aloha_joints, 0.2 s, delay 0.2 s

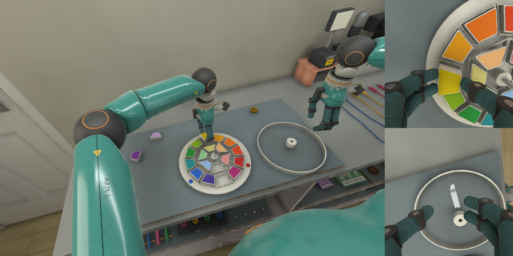R joints 96 113 -62 126 108 -85 -122, 385 -378 119, 0 0 -100, -94 34 0, 42, tips 0 -30 146, 12 29 147, -12 29 147. L joints 127 32 -88 78 -78 82 -116, 532 -42 65, 0 0 -100, -99 13 0, 28, tips 0 24 145, 12 -21 146, -12 -22 146. Torso joints 360. Base. Camera 117 127 591, 65 -19 -73, -37 -93 -9
[2.210, 0.561, -1.534, 1.365, -1.358, 1.426, -2.021, 0.22, 0.000, 0.024, 0.145, 0.012, -0.021, 0.146, -0.012, -0.022, 0.146, 1.673, 1.973, -1.077, 2.193, 1.880, -1.481, -2.122, 0.33, 0.000, -0.030, 0.146, 0.012, 0.029, 0.147, -0.012, 0.029, 0.147, 0.360, 0.000, 0.000, 0.000]

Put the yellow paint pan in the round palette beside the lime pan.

[2.190, 0.556, -1.544, 1.366, -1.374, 1.406, -1.992, 0.10, 0.000, 0.015, 0.142, 0.012, -0.016, 0.145, -0.012, -0.016, 0.144, 1.672, 1.973, -1.077, 2.193, 1.880, -1.480, -2.122, 0.33, 0.000, -0.030, 0.146, 0.012, 0.028, 0.147, -0.012, 0.029, 0.147, 0.360, 0.000, 0.000, 0.000]
